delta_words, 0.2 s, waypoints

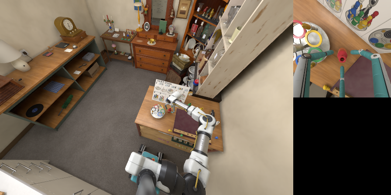R 287 1089 539, 0 100 0, 98 0 -19, 67, tips 0 -40 199, 34 20 200, -35 20 200. Base. Camera 1972, 0 84 55, 100 0 0

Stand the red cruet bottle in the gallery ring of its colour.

R right 1 down 1 near 1 open 1t500501500i500500500m499500500 B500500500
